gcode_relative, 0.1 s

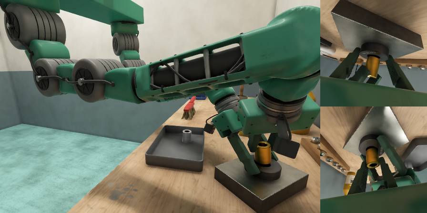R 618 -193 88, -2 52 -85, -95 -26 -14, 31. L 625 -202 51, 53 -37 -76, 57 82 0, 71. Base. Camera 541 -601 278, -37 90 -24, 93 38 -3

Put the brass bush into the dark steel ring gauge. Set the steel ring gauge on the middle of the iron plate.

T1 G91 G1 X-0.2 Y-0.1 Z-1.5 A-0.3 B0.0 C0.3 S19.1
T2 G91 G1 X0.0 Y0.0 Z0.0 A0.0 B0.0 C0.0 S59.0
